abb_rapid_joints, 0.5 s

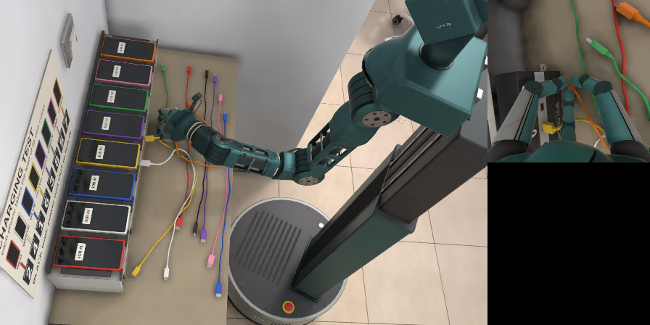R joints -24 3 104 -64 -48 -120, 564 58 33, 65 -22 -72, -68 24 -69, 7, tips 0 -10 152, 10 6 153, -12 7 153. Torso joints 663. Base. Camera 205 733 1228, 7 -49 -87, -89 -41 17
MoveAbsJ [-23.7,2.6,104.3,-64.4,-47.9,-119.5], vmax, fine, tool0;
g_MoveTo 6.8;
Set_thumb [0.0,-9.8,152.1];
Set_index [10.2,5.9,152.8];
Set_middle [-11.7,6.8,152.9];
Set_torso [663.2];
Set_base [0.0,0.0,0.0];

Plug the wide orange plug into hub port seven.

MoveAbsJ [-18.1,-3.2,100.4,-82.1,-25.5,-100.1], vmax, fine, tool0;
g_MoveTo 0.0;
Set_thumb [0.0,-9.7,152.0];
Set_index [8.2,4.9,151.8];
Set_middle [-7.9,4.6,151.2];
